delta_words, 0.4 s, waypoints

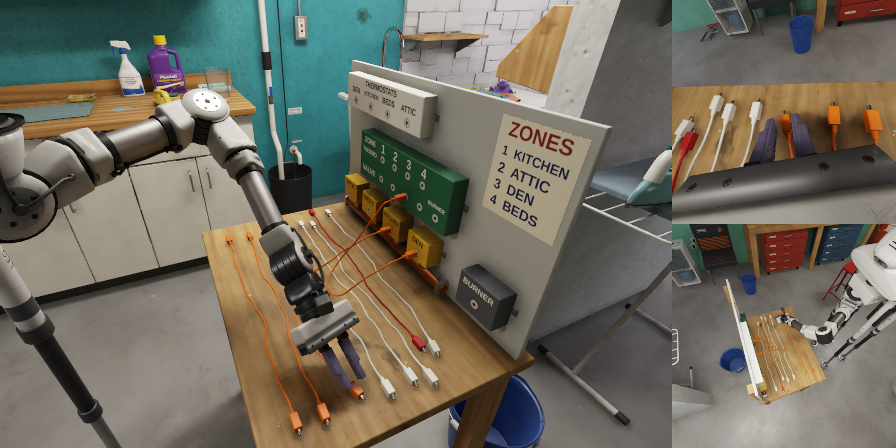R 26 554 398, 49 65 -58, -77 1 -64, 22. Base. Camera 585, 0 52 85, 100 0 0

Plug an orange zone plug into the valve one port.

R right 2 down 16 near 5 tipaway 0 B500500500
